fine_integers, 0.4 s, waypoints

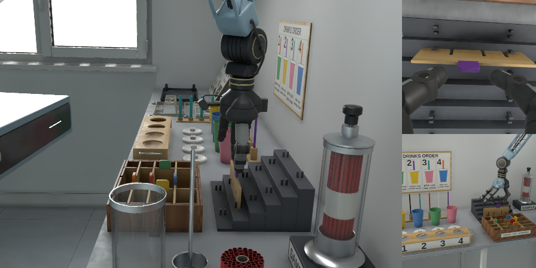R 525 399 976, 0 4 -100, -15 99 4, 53, tips 0 -40 176, 30 123 159, 0 37 178, -30 124 157. Camera 531 -606 1323, -9 96 -28, 99 11 3
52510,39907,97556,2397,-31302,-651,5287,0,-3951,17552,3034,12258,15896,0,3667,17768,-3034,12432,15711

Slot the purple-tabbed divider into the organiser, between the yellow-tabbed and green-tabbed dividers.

52567,39943,95396,2392,-31301,-649,2141,0,-2275,17554,3034,12435,15726,0,2003,17770,-3034,12441,15701
